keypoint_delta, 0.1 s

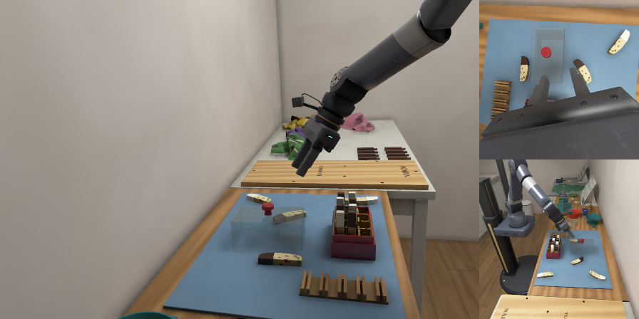R 124 279 874, -54 84 3, -8 -8 99, 42. Base. Camera 463, -2 27 96, 100 8 0

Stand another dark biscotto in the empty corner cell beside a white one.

R451522537554524494540525493 B500500500
